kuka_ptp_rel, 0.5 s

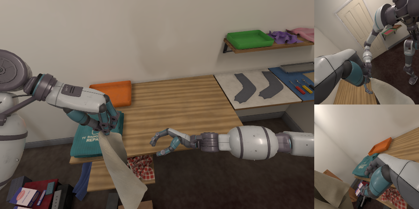R joints 46 57 -60 113 18 -6 114, 626 -77 951, 8 94 -32, 100 -8 1, 44, tips 21 26 153, 30 90 155, 6 90 154. L joints 87 38 -42 101 121 -97 -46, 575 95 1293, -7 -17 -98, 42 89 -18, 0, tips 17 -48 154, 30 -56 153, 11 -62 154. Torso joints 525. Base. Camera 249 92 1660, 63 -32 -71, -51 -86 -6

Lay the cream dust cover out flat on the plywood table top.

R: PTP_REL {A1 -5.95, A2 -2.30, A3 6.32, A4 -0.51, A5 -3.36, A6 2.10, A7 -1.58}
R: GRIP(54.9)
R: SET_thumb({thumb_x -0.1, thumb_y -6.8, thumb_z -0.1})
R: SET_index({index_x 0.0, index_y 5.8, index_z 0.0})
R: SET_middle({middle_x 0.0, middle_y 6.2, middle_z 0.0})
L: PTP_REL {A1 0.77, A2 -0.27, A3 0.21, A4 -0.37, A5 0.39, A6 -0.41, A7 0.54}
L: GRIP(0.5)
